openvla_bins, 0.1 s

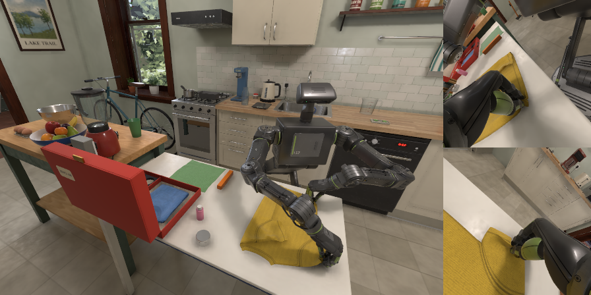R 361 382 698, 1 90 44, 95 13 -29, 0, tips 16 41 125, 22 54 126, 4 50 126, -12 47 122, -28 49 109. L 445 249 964, -6 88 46, 87 28 -41, 0, tips 15 -38 125, 21 -50 126, 5 -49 125, -13 -47 122, -28 -49 109. Base. Camera 1469, 1 -89 -45

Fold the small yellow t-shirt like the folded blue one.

128 128 128 128 128 128 1 128 128 128 128 128 128 128 128 128 128 128 128 128 128 128 128 128 128 128 128 128 0 128 128 128 128 128 128 128 128 128 128 128 128 128 128 128 128 128 128
